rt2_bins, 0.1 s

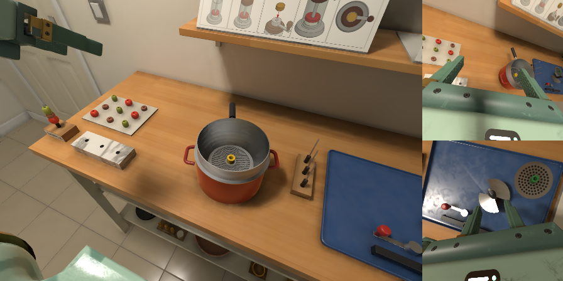R 481 -441 1019, 45 22 -87, 44 -90 0, 46. L 371 403 1245, 77 -22 -60, -11 -97 21, 110. Base. Camera 132 32 1392, 63 27 -73, 40 -92 0

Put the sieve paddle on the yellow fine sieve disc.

0 134 131 118 128 128 128 149 128 128 128 128 128 128 0 128 128 128
